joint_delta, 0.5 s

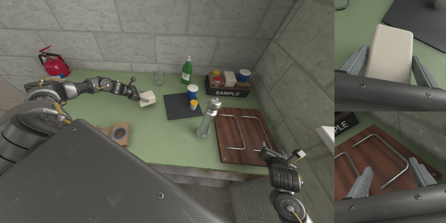R joints 12 33 -42 112 28 -56 -152, 584 -270 122, 87 -4 -48, -5 -100 0, 71. L joints 28 69 -51 82 -25 12 -122, 558 501 91, 63 -41 -66, -55 -84 0, 83. Torso joints 907. Base. Head 32 52. Camera 115 41 712, 52 33 -79, 53 -85 0

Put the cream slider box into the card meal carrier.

R499501501500498501502501 L499501501503501498501497 B499500640 E499500
